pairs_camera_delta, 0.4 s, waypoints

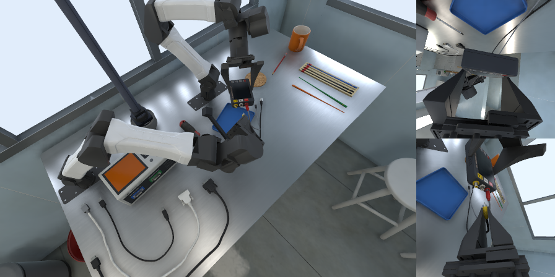R 113 -65 620, 54 -52 67, 43 -52 -74, 9. L 112 -173 676, 11 98 16, 99 -11 -4, 75. Camera 676, -7 -49 -87

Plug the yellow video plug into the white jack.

R: position x=-1 y=-9 z=+4 rotation rx=+0.2 ry=-0.3 rz=-1.1 grip=-9 | L: position x=+1 y=+3 z=-5 rotation rx=-1.2 ry=+0.7 rz=+0.5 grip=-5
